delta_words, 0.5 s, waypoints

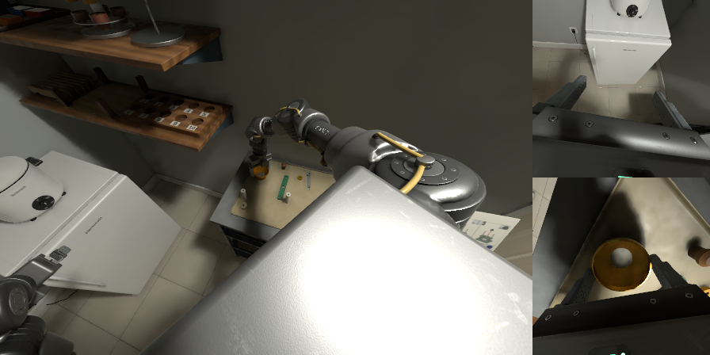R -30 756 602, 0 100 0, 85 0 52, 91. L -546 474 67, -61 69 38, 54 0 84, 110. Base. Head -41 54. Camera 811, 0 81 59, 100 0 0

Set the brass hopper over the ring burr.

R right 4 up 12 near 8 tipaway 0 close 12 L down 1 near 1 tipaway 0 B500500500
